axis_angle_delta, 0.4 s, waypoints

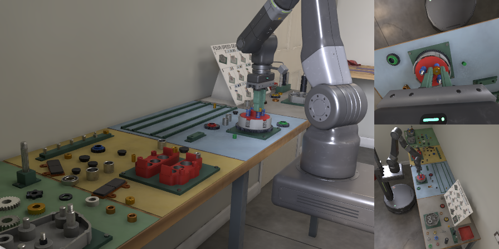R 372 -238 949, -1 0 -100, 14 99 0, 19. Base. Camera -183 1099 1283, 52 -81 -27, -84 -55 3

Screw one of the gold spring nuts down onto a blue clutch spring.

position: 0.1 0.0 0.0; rotation: 0.01 0.02 -1.00 5.9; gripper: 3.4
base: 0.0 0.0 0.0
